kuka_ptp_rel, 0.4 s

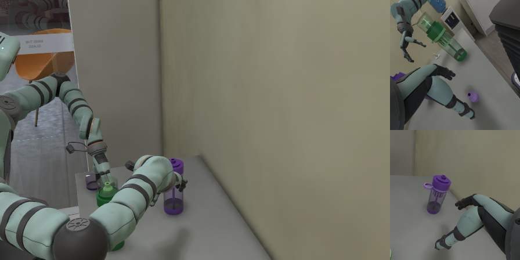R joints 81 73 -67 113 -106 48 -154, 519 -120 967, -13 35 -93, 88 48 6, 81, tips 13 -10 103, 18 89 104, 4 90 105. L joints 74 77 -77 137 82 -40 18, 367 112 873, 2 -8 -100, -29 95 -8, 81, tips 13 9 104, 18 -87 104, 3 -89 106. Torso joints 198. Base. Camera 302 -1028 1606, 28 86 -43, 95 -31 1

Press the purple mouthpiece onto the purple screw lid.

R: PTP_REL {A1 8.19, A2 6.65, A3 -1.95, A4 12.47, A5 -8.03, A6 11.22, A7 -3.01}
L: PTP_REL {A1 0.53, A2 0.12, A3 -1.28, A4 0.11, A5 -1.04, A6 0.84, A7 0.28}
